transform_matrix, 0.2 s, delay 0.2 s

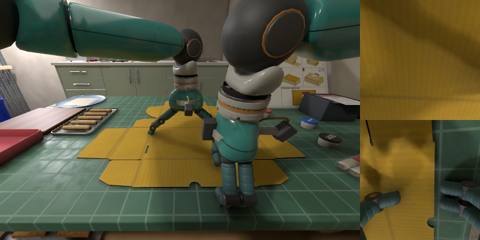R 382 -78 3, 13 0 -99, -99 0 -13, 47, tips 0 -33 130, 12 32 130, -12 32 130. L 546 -17 -4, 5 -2 -100, 1 100 -1, 126, tips 0 103 125, 12 -103 128, -12 -102 128. Base. Head 0 26. Camera 192 0 218, 90 0 -43, 0 -100 0
right matrix: 0.003 -0.992 0.126 0.382 -1.000 -0.003 0.000 -0.078 0.000 -0.126 -0.992 0.003; gripper: 0.047; thumb: 0.000 -0.033 0.130; index: 0.012 0.032 0.130; middle: -0.012 0.032 0.130
left matrix: -0.999 0.011 0.048 0.546 0.010 1.000 -0.015 -0.017 -0.048 -0.015 -0.999 -0.004; gripper: 0.126; thumb: 0.000 0.103 0.125; index: 0.012 -0.103 0.128; middle: -0.012 -0.102 0.128
base: 0.000 0.000 0.000
head: 0.000 0.449

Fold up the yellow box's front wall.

right matrix: 0.002 -0.992 0.128 0.398 -1.000 -0.002 0.000 -0.079 0.000 -0.128 -0.992 0.001; gripper: 0.048; middle: -0.012 0.033 0.131
left matrix: -0.999 0.009 0.040 0.544 0.009 1.000 -0.010 -0.016 -0.040 -0.009 -0.999 -0.021; thumb: 0.000 0.098 0.128; index: 0.012 -0.100 0.130; middle: -0.012 -0.103 0.129
head: 0.002 0.448
